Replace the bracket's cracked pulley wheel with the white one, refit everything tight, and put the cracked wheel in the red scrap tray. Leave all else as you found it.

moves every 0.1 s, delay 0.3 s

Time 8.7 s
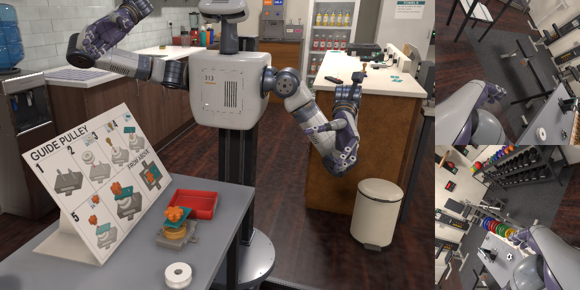C522 R433516468533520408411538476096t515488623i521606624m504606625r487607622l472604602e380537556 L568582443415527454447457573096t515512623i521394624m504394625r487393622l472396602e612629524

hold
Lm500502500
Li498500500m500519499r500511501l500502501
Li496500500m500544485r500542494l502524507
Li495500500m501554462r502563467l506554496
Lm502539457r503549448l507560468
Li498500500m502516471l505536455
Lm501503489l501509466
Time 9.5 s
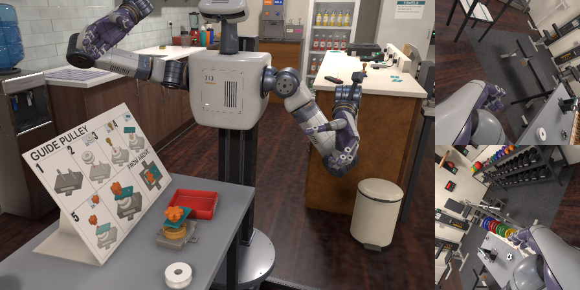C522 R433516468533520408411538476096t515488623i521606624m504606625r487607622l472604602e380537556 L568582443415527454447457573085t515512623i518395624m504430616r487425619l473413608e612629524

Lm500501494l500499485
Lt500499500i500501500m500500495r500499495l500499494
L495500499498503497500t500488501i500511501
L486501496496507493500t500485501i500513501
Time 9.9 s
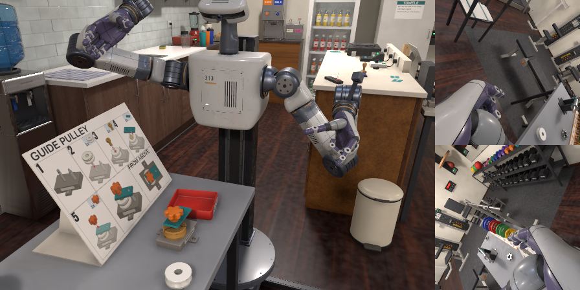C522 R433516468533520408411538476096t515488623i521606624m504606625r487607622l472604602e380537556 L568582443415527454447457573072t515512623i515395624m506456579r490461571l479462563e612629524

L476501493493511488500t500486501i500515501
L468502491490515483500t500487500i500514500
L463502490488517481500t500497500i500502500
L460501490487518480500t500486500i500512500m500500499r500500499l500500499
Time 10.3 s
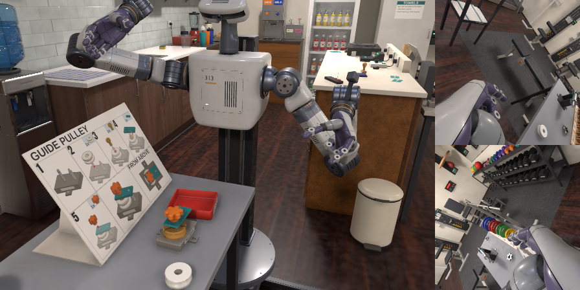C522 R433516468533520408411538477096t515488623i521606624m504606625r487607622l472604602e380537556 L564582442414531459449464578053t515499624i515407625m506456574r490460566l479461559e613628523

L461500490487519480500t500495500i500505500m500501500r499500500l501500500
L462501491488519481500m500500501r500500501
L463500492488519481500t500494499i500508499m500499500r500500499
L463499492487520481500t499500500i500499500m500499500r501500500
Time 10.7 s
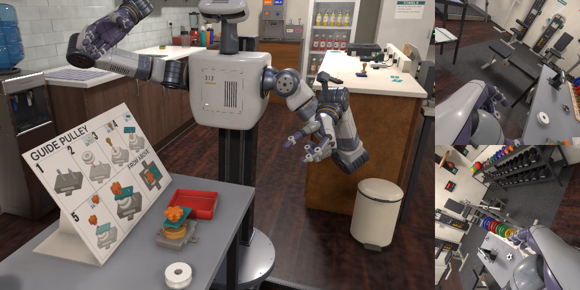C522 R433516468533520408411538477096t515488623i521606624m504606625r487607622l472604602e380537556 L548583439417550474465491593034t515487625i515420626m506456574r490460566l479461559e617622516

L463499492487520482500t500501500r500499500
L462500493487520482500m500501500r500500501
L462501493488520482500
L460501493488520481500
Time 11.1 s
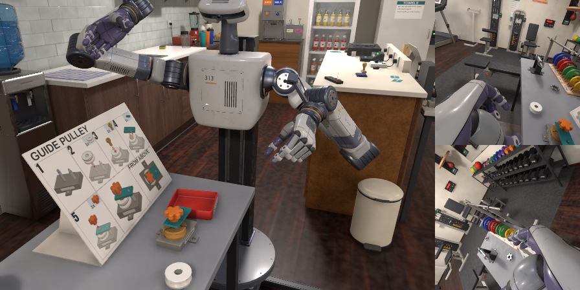C522 R433516468533520408411538477096t515488623i521606624m504606625r487607622l472604602e380537556 L533584436428568485494515599029t515484624i515423625m506456574r490460566l479461559e619612504

L457503492488519481500
L454504491488519481500
L453507490488519481500
L454508490488519481500
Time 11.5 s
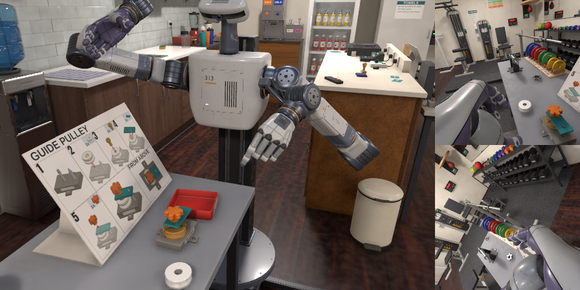C522 R433516468533520408411538477096t515488623i521606624m504606625r487607622l472604602e380537556 L517586433446584490529529591032t515486624i515421625m506457574r490460567l479461559e611605489

L455511491490518481500
L456512491493516481500
L456516489500511483500
L455521487507505484500
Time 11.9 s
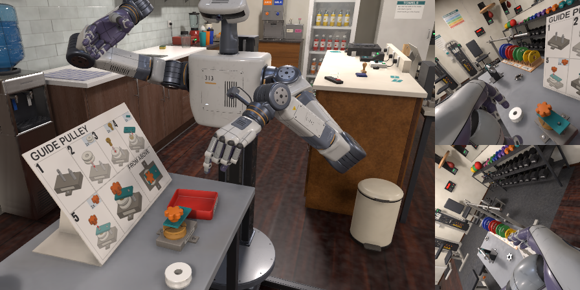C522 R433516468533520408411538477096t515488623i521606624m504606625r487607622l472604602e380537556 L498589428469594487561530573032t515486624i515421625m506457574r490460567l479461559e594600476

L461521489510501487500
L471516492508500490500
L484509495505500494500
hold
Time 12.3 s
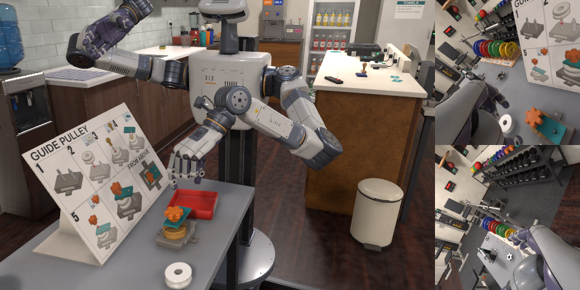C522 R433516468533520408411538477096t515488623i521606624m504606625r487607622l472604602e380537556 L482596424490599492576513564032t515486624i515421625m506457574r490460567l479461559e573593467

L500501500500499500500
hold
hold
L499507500
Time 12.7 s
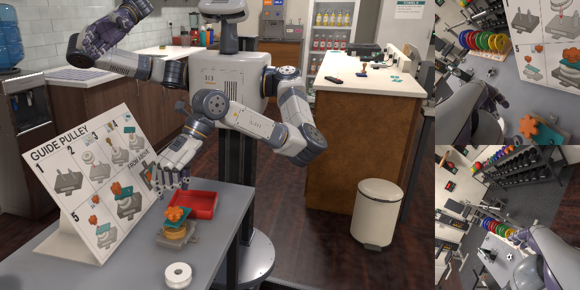C522 R433516468533520408411538477096t515488623i521606624m504606625r487607622l472604602e380537556 L475601422500600500576500564032t515486624i515421625m506457574r490460567l479461559e561589465

L499517500
L499527500
L498532499
L498531500
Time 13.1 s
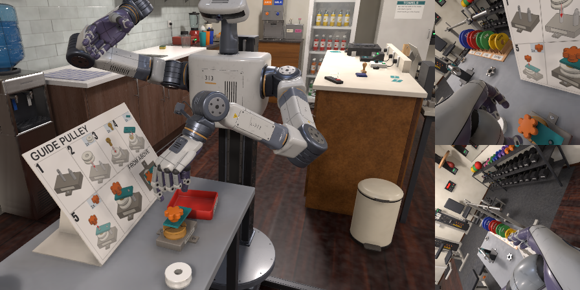C522 R433516468533520408411538476096t515488623i521606624m504606625r487607622l472604602e380537556 L474603422500600500576500565032t515486624i515421625m506457574r490460567l479461559e562590465

L499524500
L500514500
L500507500
hold
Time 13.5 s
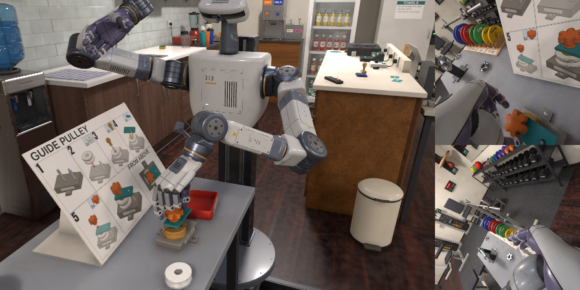C522 R433516468533520408411538477096t515488623i521606624m504606625r487607622l472604602e380537556 L474615422500600500576500565032t515486624i515421625m506457574r490460567l479461559e563597468

L500500500t500498500i500501500
Lt500487500i500512500
L500500500
Lt500499500i500502500r500500499
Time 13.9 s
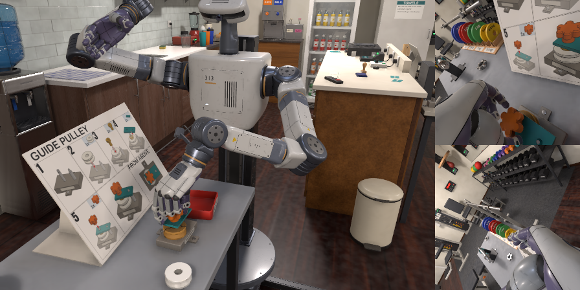C522 R433516468533520408411538477096t515488623i521606624m504606625r487607622l472604602e380537556 L474618422500600500576500565032t515486624i515421625m506457574r490460567l479461559e563599468

Lt500492498i500502499m500500499r500500498l500500499
Lt501480495i502514496m500500497r500500497l500500498
Lt502468491i503525491r500500497l500500497
Lm500500497r500500497
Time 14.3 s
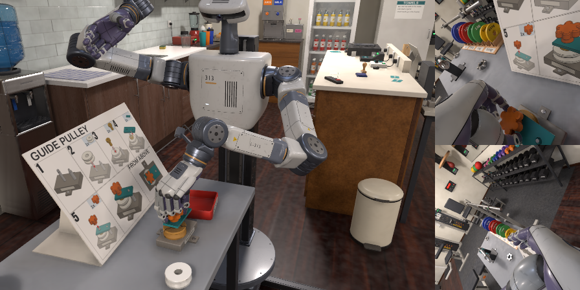C522 R433516468533520408411538476096t515488623i521606624m504606625r487607622l472604602e380537556 L474618422500600500576500565025t515483625i515429625m506457574r490460566l479461559e563599468

Lt502467490i503524491m500500497r500500497l501500497
Lm500500497r500500497
Lm500500497r500500497l501499498
Lm500500497r500500497l500500498
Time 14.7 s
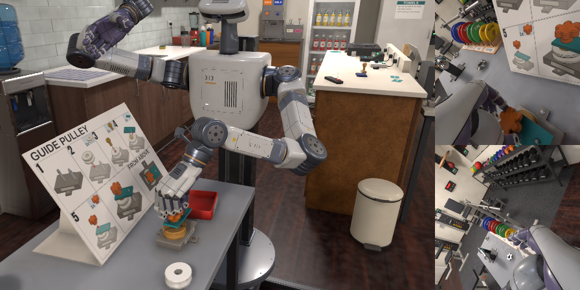C522 R433516468533520408411538476096t515488623i521606624m504606625r487607622l472604602e380537556 L474618423500600500576500565019t516480624i515434624m506457570r490460562l479461556e563599468

Lm500500497l500500498
L500500497500499500500
L500500497500487500500t502467489m500499498r499499498l500499499
L500500498500468500500
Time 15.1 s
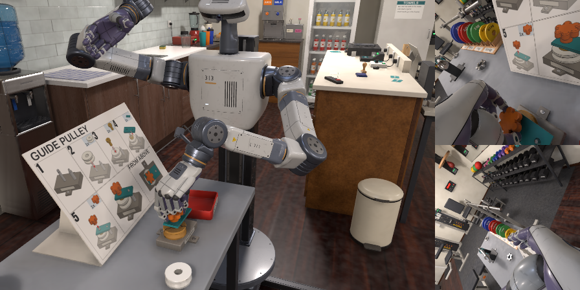C522 R433516468533520408411538476096t515488623i521606624m504606625r487607622l472604602e380537556 L474618423500600500576500565019t516479624i515434624m506457566r491460559l479461553e563599468

L500500498499455500500
L500500498499451500500m500499499r500498499l500499499
L499500498500449500500e464496502
L499500498500450500500e466481497
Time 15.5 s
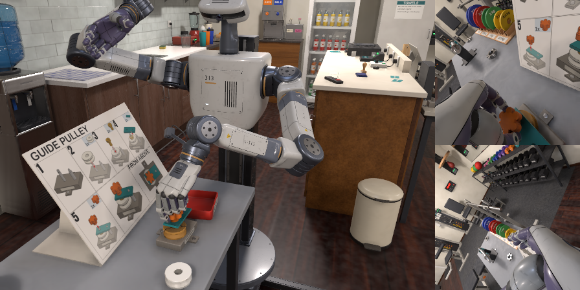C522 R433516468533520408411538476096t515488623i521606624m504606625r487607622l472604602e380537556 L474618423500600501554499584019t515479624i515434624m506456564r490459557l479460552e561599469

L499499498499462499500e476474493
L499498497499482499500t507470491i504523492r500499500l500499500
Lt504485497i502511497e498491497
Lt501500500i500499500r500501500l500501500
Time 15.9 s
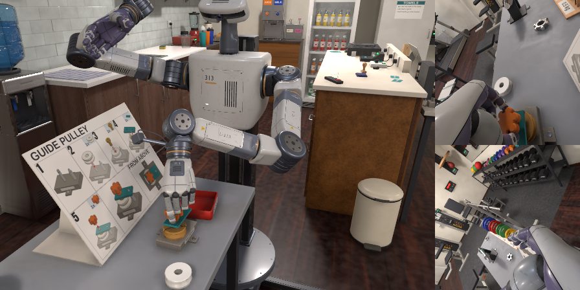C522 R433516468533520408411538477096t515488623i521606624m504606625r487607622l472604602e380537556 L474618423499600501487499599019t511478624i515434624m506455563r490458556l478459551e549597469

L499499498t501502500i500498500r500501500l500501500
L499500499t501503500i500496500
Lt503507500i500489501m500501503r500501502l500500501
Lt505507500m500500506r500501504l501501503
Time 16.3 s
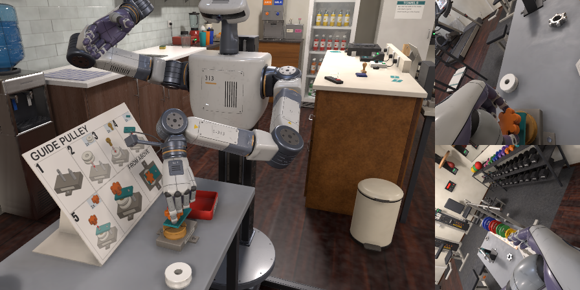C522 R433516468533520408411538476096t515488623i521606624m504606625r487607622l472604602e380537556 L474618422500600500478500598023t510481624i515433624m506455563r490458556l478459551e546592468

Lt505505500i500492501m500500506l501503504
Lt502500500m500500506r500501506l501501505
Lt500498500m500501505l500500504
Li500499500m500501504r500500504
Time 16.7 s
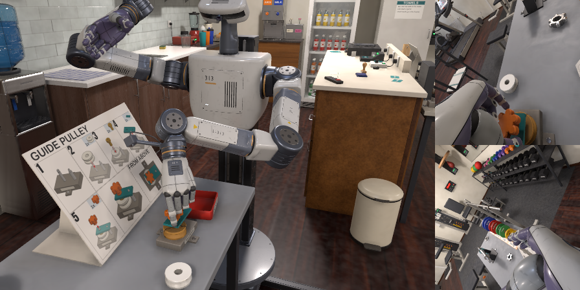C522 R433516468533520408411538476096t515488623i521606624m504606625r487607622l472604602e380537556 L474618422500600500478500598035t514488624i515423625m506456567r490459559l478460553e546592468

Ll500500502
Lr500500502
hold
hold
L504496496
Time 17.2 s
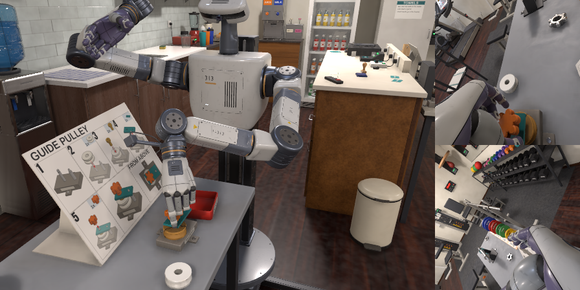C522 R433516468533520408411538477096t515488623i521606624m504606625r487607622l472604602e380537556 L474618422500600500478500598034t515487624i515420625m506457574r490460565l478461559e546592468

L506493491
L500494489500503500500
L491497488500506500500t501496500
L488498487499508500500
L491498485499508501500t503489501
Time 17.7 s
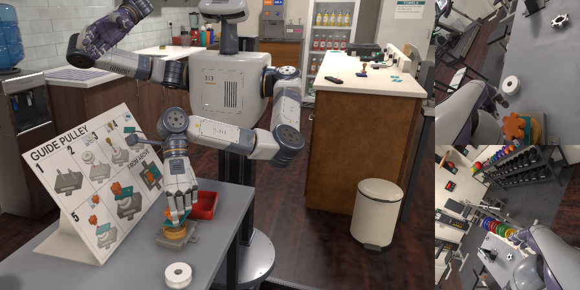C522 R433516468533520408411538476096t515488623i521606624m504606625r487607622l472604602e380537556 L475616420500600500479500598038t514491624i515420625m506457574r490460566l478461559e547591467

L497499484499508501500t502486500
L502500485500508500500t500484500l500500501
L508500486500508500500t497484499
L512500489500508500500t493487499
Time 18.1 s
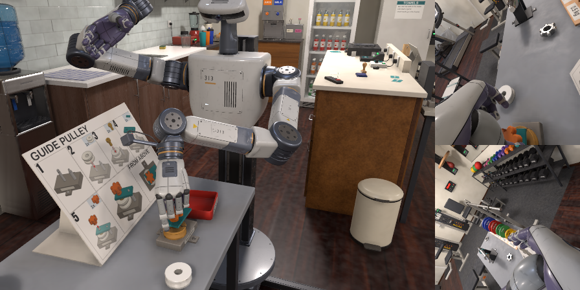C522 R433516468533520408411538477096t515488623i521606624m504606625r487607622l472604602e380537556 L470616416500600500490500600043t518496624i515420625m506457574r490460566l478461559e545589467

L514500495500508500500t491493499
L512501501500509500500t490499500
L510501506500509500500t492504500
L507501510500509500500t494507501
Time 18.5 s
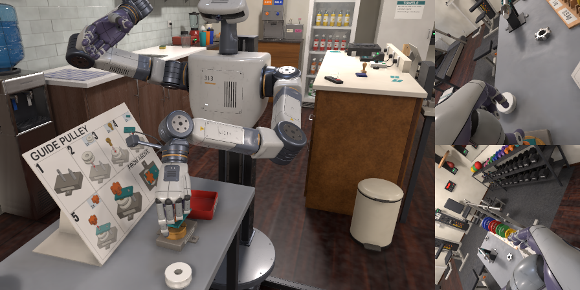C522 R433517468533520408411538476096t515488623i521606624m504606625r487607622l472604602e380537556 L473616411500600500501500600025t521478624i515420625m506457574r490460566l478461560e548589466

L503501513500509500500t496509501e516503500
L499501515500509500500t498512501e511502500
L493501515500509500500t501513501e505501500
L488500513500508500500t505512501
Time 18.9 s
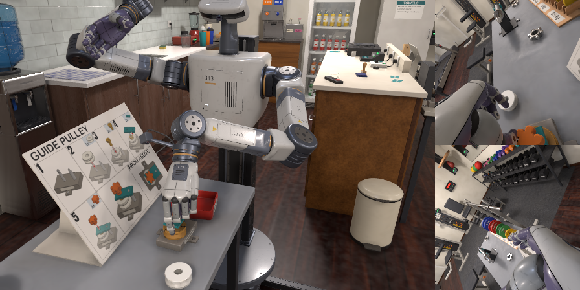C522 R433516468533520408411538476096t515488623i521606624m504606625r487607622l472604602e380538556 L477615413500600500513500599023t511476623i515420625m506457574r490460566l478461560e555590466

L484500509500508501500t508509501
L482500506500508501500t511505501
L482500501500508500500t512499501
L483499496500508500500t511494500
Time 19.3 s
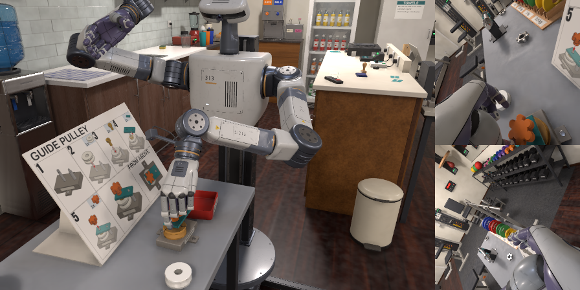C522 R433516468533520408411538476096t515488623i521606624m504606625r487607622l472604602e380537556 L475616418500600500525500597037t506490624i515420625m506457574r490460566l478461560e558591465

L486499491500508501500t508490500
L491499487500508501500t504487500
L497499486499508500500t500487500
L502499486499508500500t497487500
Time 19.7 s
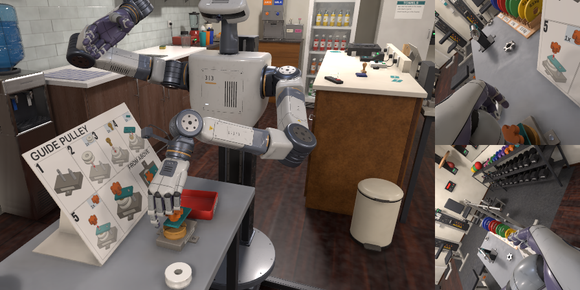C522 R433516468533520408411538477096t515488623i521606624m504606625r487607622l472604602e380537556 L469616419500600500536500593045t516498624i515420625m506457574r490460566l478461560e554590466

L507500488500508500500t494489500
L512501491500508500500t492494500
L514501496500509500500t490499500
L514502502500509500500t488505500
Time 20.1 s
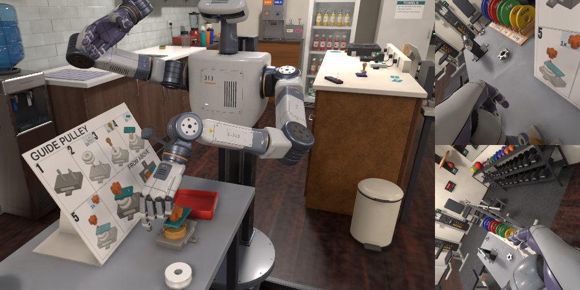C522 R433516468533520408411538477096t515488623i521606624m504606625r487607622l472604602e380537556 L466615414500600500548500588031t526484624i515420625m506457574r490460566l478461560e553589465

L512502508500509500500t487510501
L509503512500509500500t490515501
L504502515500509500500t495518501
L498501517500508500500t500516501
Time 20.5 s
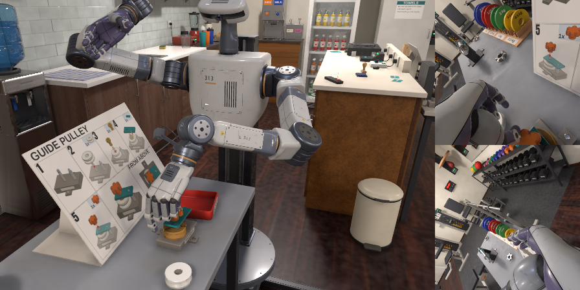C522 R433516468533520408411538476096t515488623i521606624m504606625r487607622l472604602e380537556 L471615413500600500558500582019t516472622i515420625m506457574r490460566l478461560e558589465

L492500516500508500500t504512501
L489500513500508500500t507507501
L486500510501508501500t509503501
L484500506500508501500t510498501
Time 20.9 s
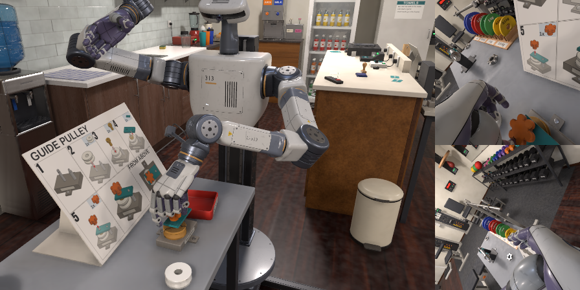C522 R433516468533520408411538476096t515488623i521606624m504606625r487607622l472604602e380537556 L472615418500600500567500574036t506489623i515420625m506457574r490460566l478461560e563591465

L484500501500508500500t510494501
L484500496500508500500t508489501
L488500491500508501500t504486501
L492499488500508501500t500483501
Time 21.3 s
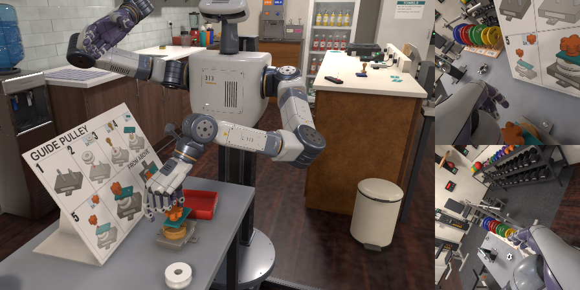C522 R433516468533520408411538476096t515488623i521606624m504606625r487607622l472604602e380537556 L467615422500600500576500565047t513500624i515420625m506457574r490460566l478461560e561591465

L499500486499508500500t495484500
L504500485499509500500t491487499
L509501488500509500500t489494499
L513501493500508500500t488500500
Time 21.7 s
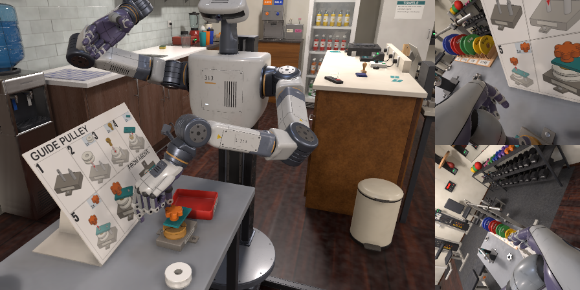C522 R433516469533520408411538477096t515488623i521606624m504606625r487607622l472604602e380537556 L462615419500600501583500556036t526489625i515420625m506457574r490460566l478461560e556589465

L515501498500508500500t489506500
L515502504500509500500t491512501e515500499
L513503509500509500500t495515501
L509502513500508500500t500517502
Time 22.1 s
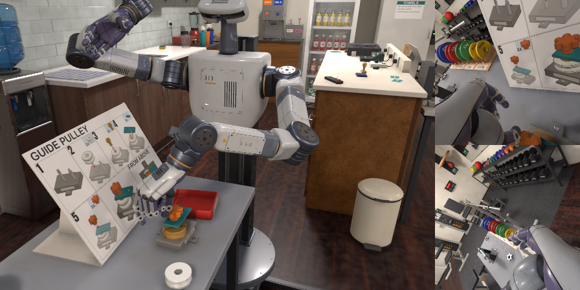C522 R433516468533520408411538477096t515488623i521606624m504606625r487607622l472604602e380537556 L466614416500600500589500546019t516472623i515420625m506457574r490460566l478461560e556588465

L504502516501508500500t505516501
L498500517500508500500t508511501
L493500516500508500500t510506501
L490500514500508500500t510501501
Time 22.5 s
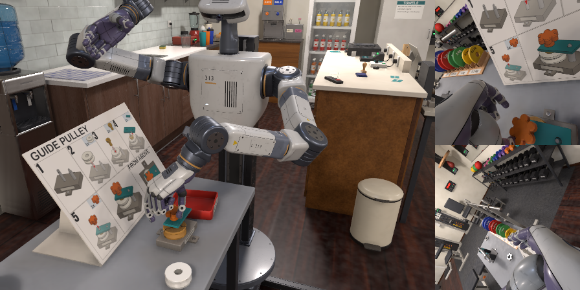C522 R433516468533520408411538476096t515488623i521606624m504606625r487607622l472604602e380537556 L470615419500600500594500534033t505486623i515420625m506457574r490460566l478461560e561589465

L487500510501508500500t509496501
L485500505501508500500t507492501
L485499500500508500500t504489501
L486499496500508500500t500485500
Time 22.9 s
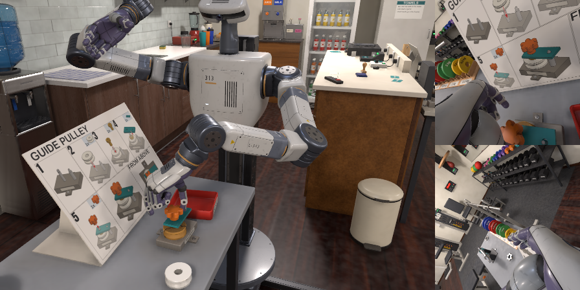C522 R433516468533520408411538476096t515488623i521606624m504606625r487607622l472604602e380537556 L468615425500600500597500523045t514498624i515420625m506457574r490460566l478461560e561590465

L489499491500509500500t497483500
L494500487499509501500t492484500
L501501485499508500500t490489500
L506502486500508500500t488497500
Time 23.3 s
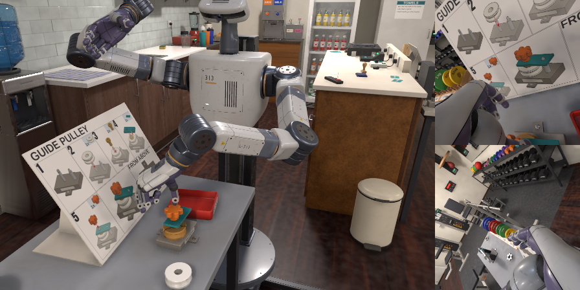C522 R433516469533520408411538477096t515488623i521606624m504606625r487607622l472604602e380537556 L463615425500600501599500512040t526493624i515420625m506457574r490460566l478461560e555588465

L511501490500509500500t488503500
L514501495500509500500t489509500
L516502500500509500500t493513501
L516502504500508500500t497516501
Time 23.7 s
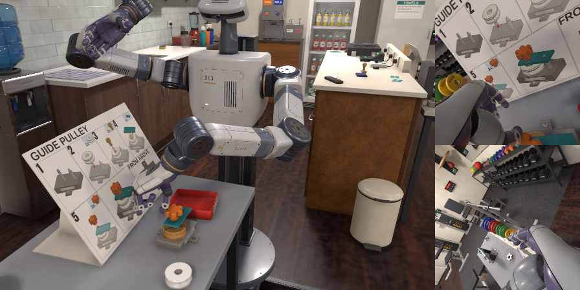C522 R433516468533520408411538477096t515488623i521606624m504606625r487607622l472604602e380537556 L462614421500600500600500500020t519473623i515420625m506457574r490460566l478461560e550585465

L514502509500508500500t502517501
L510502513501508500500t506515501
L504500516501508500500t510510501
L502500515500508500500t510500502i500501500
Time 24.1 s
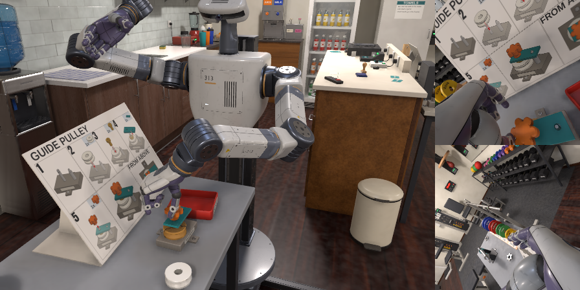C522 R433517468533520408411538476096t515488623i521606624m504606625r487607622l472604602e380537556 L468614421500600499599500487029t505482623i515420625m506457574r490460566l478461560e552585464

L508500503t508486501i501508500m500500499r500500499l501500499
L515501491t506472498i502518497m500500497r500500497l501500497
L512501490t505465493i503527493
Lt500502500i499493500m500500502r500500501l500500501
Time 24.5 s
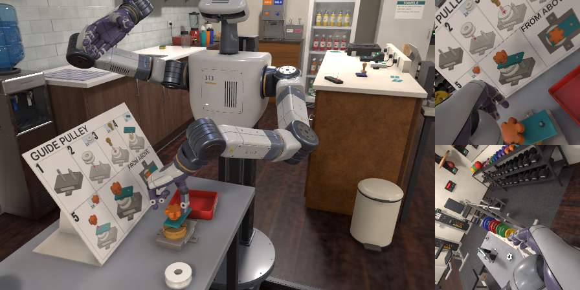C522 R433516468533520408411538476096t515488623i521606624m504606625r487607622l472604602e380537556 L470615426500600499597500475041t511495624i515421625m506457574r490460566l478461560e555587465

L501500498t498508501i498491501
Lt498510501i498491501
Lt499505500i500496500
Lt500501500i500501500
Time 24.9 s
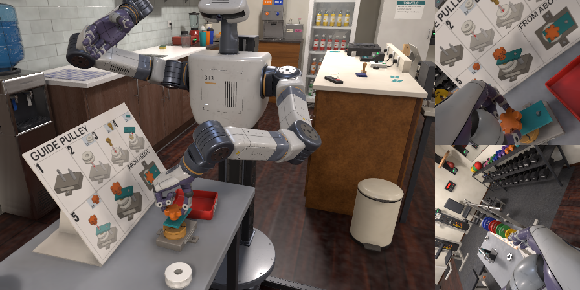C522 R433516468533520408411538477096t515488623i521606624m504606625r487607622l472604602e380537556 L474615424499600500597500475023t516479624i516426625m506457573r491460565l479461558e557587465

L500500500500496500500t500487500i500512500
L500499500500490500500i500512500
L500500500500489500500t500498500i500502500
L500500500500493500500t501494499i501506499m500500499r500500499l500500499
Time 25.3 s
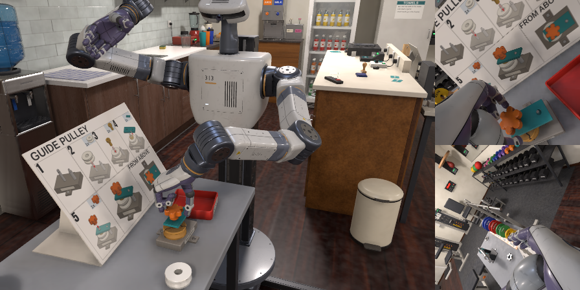C522 R433516468533520408411538477096t515488623i521606624m504606625r487607622l472604602e380537556 L474615423500600500597500476032t515486624i515421625m506457574r491460566l479461559e557587465

L500500499500486500500t501487497i502513497m500500497r500500497l500500497e511501500
L500500500500469500500t501490498i502511498l501500497
L500500500500455500500i501509498m500500497r500500497
L500500500500450500500m500500497r500500497l501499498
